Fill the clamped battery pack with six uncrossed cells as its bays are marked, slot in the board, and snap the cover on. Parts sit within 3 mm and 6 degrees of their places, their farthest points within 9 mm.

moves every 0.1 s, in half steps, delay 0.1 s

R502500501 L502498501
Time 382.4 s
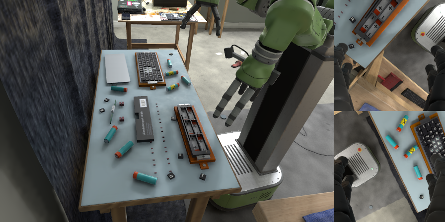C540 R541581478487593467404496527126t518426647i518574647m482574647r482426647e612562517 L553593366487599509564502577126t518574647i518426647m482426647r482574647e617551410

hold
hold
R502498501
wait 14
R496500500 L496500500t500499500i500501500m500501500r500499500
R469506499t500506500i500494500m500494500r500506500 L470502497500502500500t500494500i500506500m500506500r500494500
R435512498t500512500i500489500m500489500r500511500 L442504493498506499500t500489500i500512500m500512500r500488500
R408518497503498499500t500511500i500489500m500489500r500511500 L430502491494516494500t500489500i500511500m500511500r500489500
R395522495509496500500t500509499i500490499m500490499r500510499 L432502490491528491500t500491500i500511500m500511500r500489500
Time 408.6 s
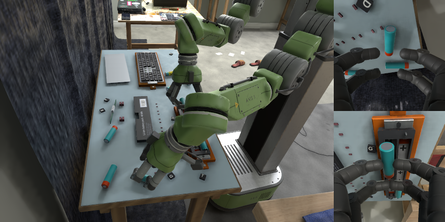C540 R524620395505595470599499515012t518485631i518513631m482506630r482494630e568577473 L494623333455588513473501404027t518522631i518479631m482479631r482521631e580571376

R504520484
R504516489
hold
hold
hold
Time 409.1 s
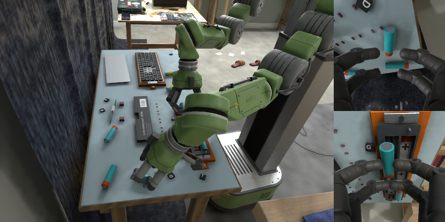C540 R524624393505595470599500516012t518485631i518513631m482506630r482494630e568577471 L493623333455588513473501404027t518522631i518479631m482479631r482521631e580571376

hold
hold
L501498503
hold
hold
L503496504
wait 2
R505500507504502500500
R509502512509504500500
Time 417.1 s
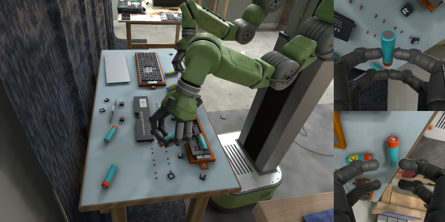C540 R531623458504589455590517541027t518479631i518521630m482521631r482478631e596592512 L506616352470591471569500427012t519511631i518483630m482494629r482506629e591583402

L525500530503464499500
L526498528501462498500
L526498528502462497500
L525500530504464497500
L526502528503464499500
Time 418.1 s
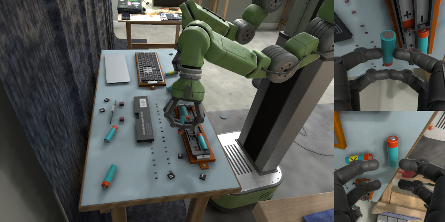C540 R531623458504589455590517541027t518479631i518521630m482521631r482478631e596592512 L520617367495593462599500488012t519511631i518483630m482494629r482506629e594581410

L526512531502466501500
L528516532503470499500e509502509
L521522528503482499500e511508509
L516524520e512510507
L508514511500498500500e509506505
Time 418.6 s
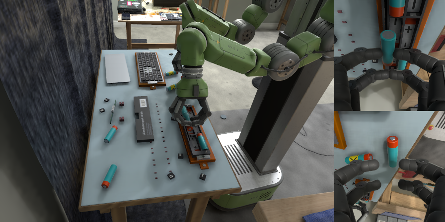C540 R531623458504589455590517541027t518479631i518521630m482521631r482478631e596593512 L526620374505593464599500514012t519511631i518483630m482494629r482506629e596581412

L504504505500498500500e502502501
Le500500500
hold
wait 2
L501498498
L501500498
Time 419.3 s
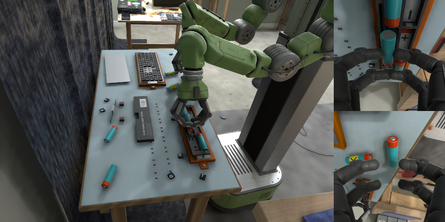C540 R531623458504589455590517541027t518479631i518521630m482521631r482478631e596593512 L527623376506593464599500516012t519511631i518483630m482494629r482506629e597582413

hold
hold
hold
L506500501504500500500
L511504501508500502500
L509510500508500502500
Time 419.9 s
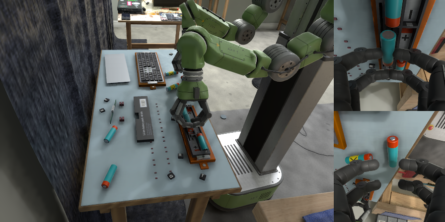C540 R531623458504589455590517541027t518479631i518521630m482521631r482478631e596593512 L527623376506594465599500516012t519511631i518483630m482494629r482506629e598582413

L505512498506500501500
L504510497
L502504497
L502498497
L502498497t500493496i500511494m500509495r500491495
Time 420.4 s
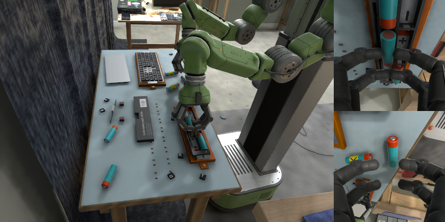C540 R531623458504589455590517541027t518479631i518521630m482521631r482478631e596593512 L528626375505595470599500516012t519511631i518483630m482494629r482506629e599583412

L503498499496500500500t500498498i500504498m500503498r500497498
L502500501491500500500t500501500i500499500m500499500r500501500
L502500501491500500500t500502500
Lt500502500i500497500m500498500r500502500
L501498503497500498500t500503500i500497500m500498500r500502500
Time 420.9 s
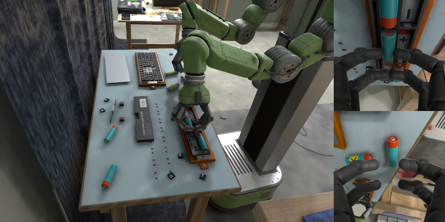C540 R531623458504589455590517541027t518479631i518521630m482521631r482478631e596593512 L529626375505594466599500516013t519512630i518483630m482493629r482507630e599583413

L501496503497500498500t500496500i500503500m500502501r500498501
L498490503503500502500t500494500i500505500m500504501r500496501
L497484505514500503500
L497484510520500504500t500500499i500502500
L498488512521500503500t500497497i500504497m500505496r500495496
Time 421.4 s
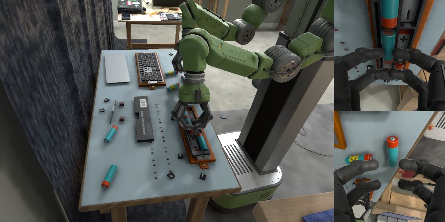C540 R531623458504589455590517541027t518479631i518521630m482521631r482478631e596593512 L528624376505595468599500516010t519510632i518485631m482493631r482507631e598582412

L499494513521500503500t500493496i500510495m500511493r500488493
L499498513521500503500t500499501i500501501m500502500r500498500
L501500510520500504500t500498502i500502502r500498500
L501502507520500504500t500498502i500502503m500502500
L502506505521500503500i500504501
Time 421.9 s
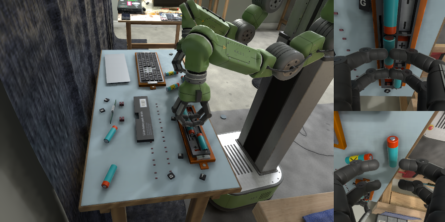C540 R530623458504589455590517541027t518479631i518521630m482521631r482478631e596593512 L527623380502599487599500516001t519507630i518490630m482493632r482506632e598579410

L501508503520500504500i500505500
L501514498512500502500t500498498i500504498m500505497r500495497
L502524497m500506497
L504534497t500496498i500505497m500508496r500492496
L504540497500500500500t500493497i500510495m500512493r500488493
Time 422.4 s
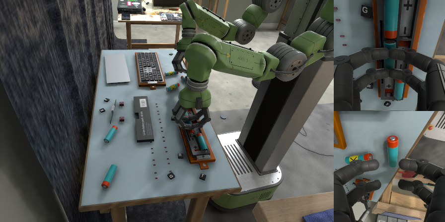C540 R531623458504589455590517541027t518479631i518521630m482521631r482478631e596593512 L527626380500600500599500516000t519505630i518493630m482494632r482506631e598579407

L506540497t500491495i500513492m500516491r500484491
R497502496500498500500 Lm500515492
Lr500485493
hold
R498502495 L505528496
